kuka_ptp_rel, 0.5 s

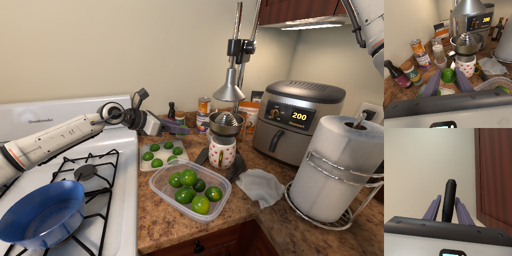R joints 108 14 -34 38 -129 30 5, 777 -198 1610, 91 27 31, 32 -94 -14, 44. L joints 81 33 -75 74 -77 38 -26, 694 33 1088, 51 -73 -45, -81 -58 1, 46. Torso joints 382. Base. Head 0 29. Camera 161 0 1379, 88 0 -48, 0 -100 0

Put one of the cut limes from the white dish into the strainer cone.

R: PTP_REL {A1 0.03, A2 -0.05, A3 0.01, A4 -0.18, A5 0.12, A6 -0.07, A7 -0.17}
L: PTP_REL {A1 5.85, A2 -6.76, A3 2.09, A4 -0.17, A5 0.79, A6 3.30, A7 2.94}
L: GRIP(43.9)
